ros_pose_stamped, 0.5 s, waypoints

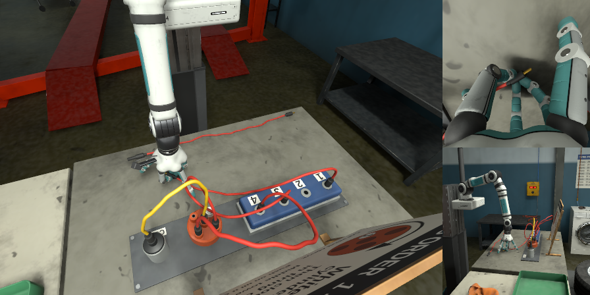R 483 -156 14, -7 -7 -100, -70 72 0, 10, tips 0 -12 144, 97 -32 141, 8 11 144, -7 11 144, -101 -33 139. Base. Camera 930 -163 637, -61 26 -75, 36 93 2
pose: {position: {x: 0.4833, y: -0.1558, z: 0.0145}, orientation: {x: 0.377, y: -0.925, z: 0.018, w: 0.046}}
gripper: {position: 0.0098}
thumb: {thumb_x: 0.0000, thumb_y: -0.0118, thumb_z: 0.1443}
index: {index_x: 0.0967, index_y: -0.0317, index_z: 0.1414}
middle: {middle_x: 0.0081, middle_y: 0.0112, middle_z: 0.1443}
ring: {ring_x: -0.0073, ring_y: 0.0109, ring_z: 0.1443}
little: {little_x: -0.1007, little_y: -0.0327, little_z: 0.1393}
base: {forward: 0.0000, left: 0.0000, turn_left: 0.000}

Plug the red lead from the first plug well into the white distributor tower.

pose: {position: {x: 0.4855, y: -0.1560, z: 0.0524}, orientation: {x: 0.356, y: -0.934, z: 0.025, w: 0.030}}
gripper: {position: 0.0000}
thumb: {thumb_x: 0.0000, thumb_y: 0.0085, thumb_z: 0.1294}
index: {index_x: 0.0898, index_y: -0.0295, index_z: 0.1446}
middle: {middle_x: -0.0027, middle_y: -0.0038, middle_z: 0.1328}
ring: {ring_x: 0.0032, ring_y: -0.0044, ring_z: 0.1328}
little: {little_x: -0.1003, little_y: -0.0326, little_z: 0.1394}
base: {forward: -0.0001, left: 0.0000, turn_left: 0.000}
